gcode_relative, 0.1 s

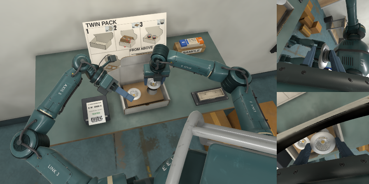R 523 -48 135, 1 -1 -100, -15 -99 1, 68. L 397 103 276, -56 -70 -45, -59 -5 81, 40. Base. Camera 67 185 930, 46 -16 -87, -24 -97 5

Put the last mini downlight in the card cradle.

T1 G91 G1 X0.0 Y0.0 Z0.0 A0.0 B0.0 C0.0 S58.6
T2 G91 G1 X5.0 Y4.7 Z4.3 A1.8 B8.8 C4.3 S40.4
